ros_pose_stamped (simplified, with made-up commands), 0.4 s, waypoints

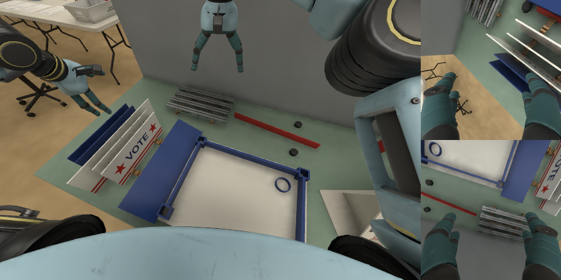R 535 12 342, 0 0 -100, 0 100 0, 112, tips 19 -66 131, 19 66 131, -19 66 131, -19 -66 131. L 487 398 258, 51 9 -86, -82 -25 -51, 112, tips 19 66 131, 19 -66 131, -19 -66 131, -19 66 131. Base. Camera 127 5 555, 55 4 -83, 7 -100 0
right_pose: {position: {x: 0.5347, y: 0.0123, z: 0.3417}, orientation: {x: 0.000, y: -1.000, z: 0.001, w: 0.002}}
right_gripper: {position: 0.1117}
right_thumb: {thumb_x: 0.0186, thumb_y: -0.0658, thumb_z: 0.1312}
right_index: {index_x: 0.0186, index_y: 0.0657, index_z: 0.1312}
right_middle: {middle_x: -0.0186, middle_y: 0.0657, middle_z: 0.1312}
right_ring: {ring_x: -0.0186, ring_y: -0.0657, ring_z: 0.1312}
left_pose: {position: {x: 0.4872, y: 0.3980, z: 0.2580}, orientation: {x: -0.768, y: 0.581, z: -0.185, w: 0.195}}
left_gripper: {position: 0.1117}
left_thumb: {thumb_x: 0.0186, thumb_y: 0.0661, thumb_z: 0.1311}
left_index: {index_x: 0.0186, index_y: -0.0661, index_z: 0.1310}
left_middle: {middle_x: -0.0186, middle_y: -0.0661, middle_z: 0.1310}
left_ring: {ring_x: -0.0186, ring_y: 0.0661, ring_z: 0.1310}
base: {forward: 0.0000, left: 0.0000, turn_left: 0.000}

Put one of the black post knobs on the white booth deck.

right_pose: {position: {x: 0.5328, y: 0.0135, z: 0.3431}, orientation: {x: 0.000, y: -1.000, z: 0.000, w: 0.000}}
left_pose: {position: {x: 0.4854, y: 0.3989, z: 0.2585}, orientation: {x: -0.768, y: 0.581, z: -0.185, w: 0.195}}
base: {forward: 0.0174, left: -0.0141, turn_left: 0.037}
